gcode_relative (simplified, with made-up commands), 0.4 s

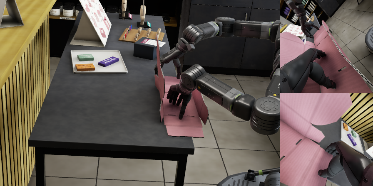R 553 54 830, -8 -3 -100, 93 35 -8, 71, tips 15 3 124, 21 88 126, 4 90 126, -12 91 122, -27 92 108. L 431 320 814, 15 4 -99, -39 92 -2, 96, tips 14 12 122, 20 -102 125, 4 -107 125, -12 -107 121, -28 -103 103. Base. Camera 121 1846 1614, 27 -86 -43, -94 -33 7

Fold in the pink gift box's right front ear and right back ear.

T1 G91 G1 X0.6 Y0.2 Z1.1 A0.0 B0.0 C0.0 S69.3
T1 M100 (index) 0.0 1.3 0.8
T2 G91 G1 X0.3 Y0.1 Z-0.2 A0.0 B0.0 C0.0 S86.5
T2 M100 (thumb) -0.4 1.0 0.8
